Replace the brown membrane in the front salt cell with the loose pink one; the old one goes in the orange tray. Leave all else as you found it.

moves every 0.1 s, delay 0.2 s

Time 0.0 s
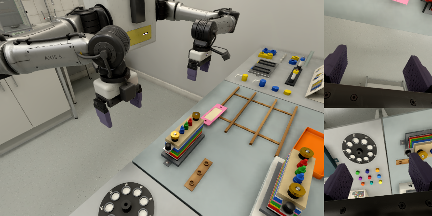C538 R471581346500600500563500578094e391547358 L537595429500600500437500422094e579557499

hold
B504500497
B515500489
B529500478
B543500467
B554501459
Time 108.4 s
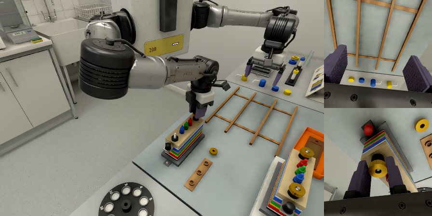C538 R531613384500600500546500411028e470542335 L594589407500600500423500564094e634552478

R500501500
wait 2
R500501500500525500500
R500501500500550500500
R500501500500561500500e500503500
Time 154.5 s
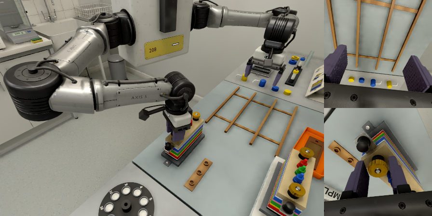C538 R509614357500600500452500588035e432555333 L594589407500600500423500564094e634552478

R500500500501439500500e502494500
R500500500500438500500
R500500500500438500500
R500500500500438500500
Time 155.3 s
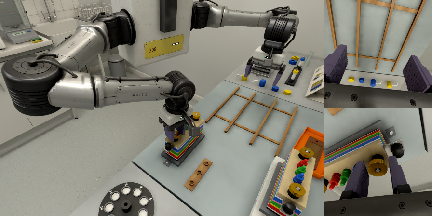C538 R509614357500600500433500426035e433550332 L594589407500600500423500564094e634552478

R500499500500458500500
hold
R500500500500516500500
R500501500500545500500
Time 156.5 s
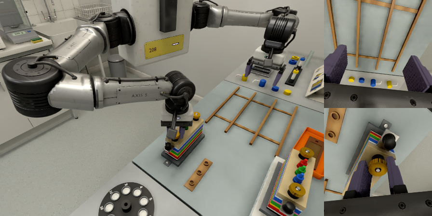C538 R509613357500600500401500511029e433552332 L594589407500600500423500564094e634552478

R500501500500562500500e499503500
R500501500500562500500
R500501500500562500500
R500501500500562500500
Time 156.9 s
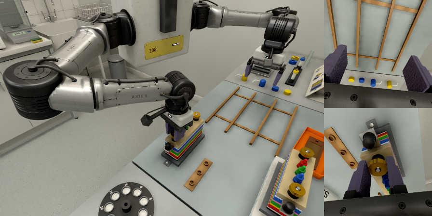C538 R509613357500600500446500584029e432554333 L594589407500600500423500564094e634552477

R500501500500562500500
R500501500499562500500e499502500
R500501500499562500500
R500501500500562500500
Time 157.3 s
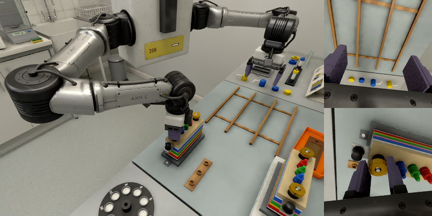C538 R509614357500600500533500594029e432556333 L594589407500600500423500564094e634552477

R500501500500562500500
R500501500500562500500e501504501
R500501500500562500500
R500501500500562500500
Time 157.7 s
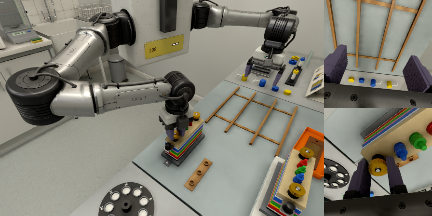C538 R509614357500600500598500522029e432559333 L594589407500600500423500564094e634552478

R500501500500562501500
R500501500500558501510e501503500
R500501500500542500506
R500501500500519500500
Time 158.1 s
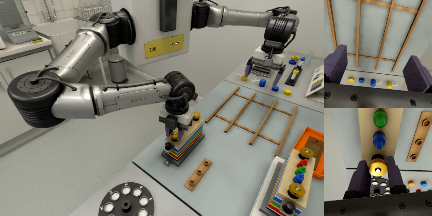C538 R509614357500600500579500439029e431561333 L594589407500600500423500564094e634552478

R500501500500485501500
R500500500500455500500
R500499500500441500500
R499499500500438500500e500493499
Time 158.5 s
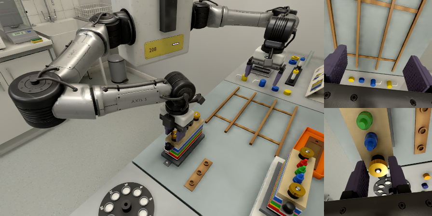C538 R509614357500600500580501440035e431561333 L594589407500600500423500564094e634552478

R500500500500438500500
R500500500500438500500
R500500500500438500500e500493499
R500499500500438500500
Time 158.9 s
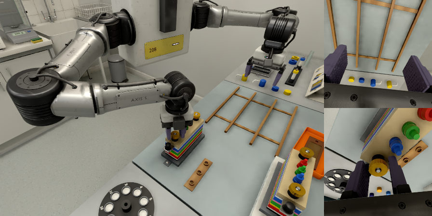C538 R509614357500600500597500526035e432559333 L594589407500600500423500564094e634552478

R500499500500439500500
R500500500500438500500
R500500500500438501500e501494499
R500500500500438501500
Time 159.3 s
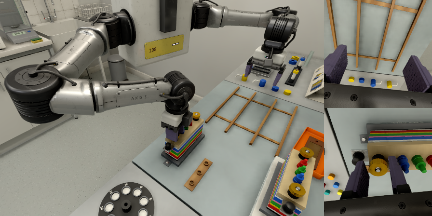C538 R509614357500600500529500596035e432556333 L594589407500600500423500564094e634552477

R501500500501438500500
R500500500501439500500e502494500
R500500500500439500500
R500500500500438500500
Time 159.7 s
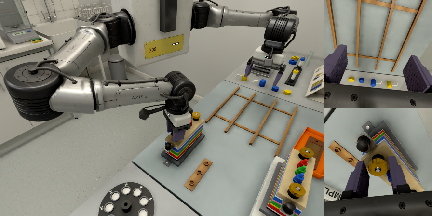C538 R509614357500600500453500588035e432555333 L594589407500600500423500564094e634552477

R500500500500438500500
R500499500500438500500e500493499
R500500500500438500500
R500500500500438500500
